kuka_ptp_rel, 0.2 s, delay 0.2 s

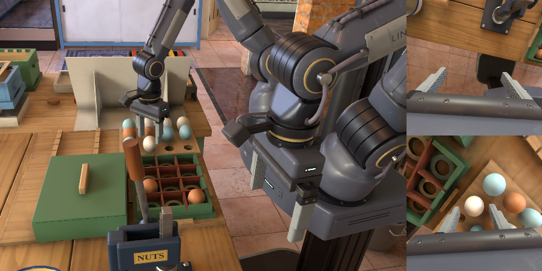R joints 13 33 1 116 -39 33 -16, 398 -277 72, -1 0 -100, 60 -80 0, 58. L joints 4 -3 -2 117 -22 65 3, 327 302 269, 0 0 -100, 0 -100 0, 110. Torso joints 526. Base. Camera 593 659 631, -32 -81 -50, -94 33 6

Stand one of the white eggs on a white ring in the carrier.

R: PTP_REL {A1 0.02, A2 0.10, A3 -0.08, A4 -0.02, A5 -0.14, A6 -0.30, A7 0.07}
